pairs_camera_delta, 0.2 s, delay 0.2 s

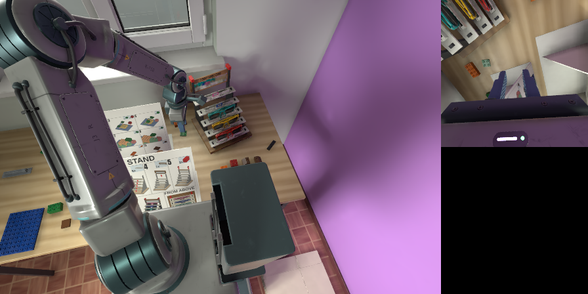R -145 -84 819, 0 54 84, -3 84 -54, 29. Base. Head -101 57. Camera 868, 0 -54 -84

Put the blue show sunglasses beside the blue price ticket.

position x=-42 y=+28 z=-35 rotation rx=-0.2 ry=+3.8 rz=+5.7 | base forward=+0 left=+0 turn_left=+0.0 | head pan=+0.1 tilt=+0.0
